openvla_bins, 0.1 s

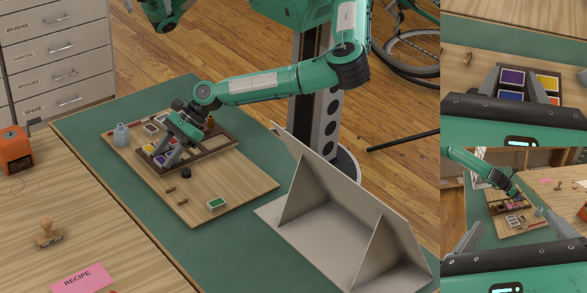R -210 -409 2045, 24 80 -55, -93 3 -36, 110. L -155 31 1836, -60 80 6, -58 -49 65, 49. Camera 1975, 0 -80 -60

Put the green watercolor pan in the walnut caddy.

128 128 128 128 128 128 255 129 124 125 128 128 128 113
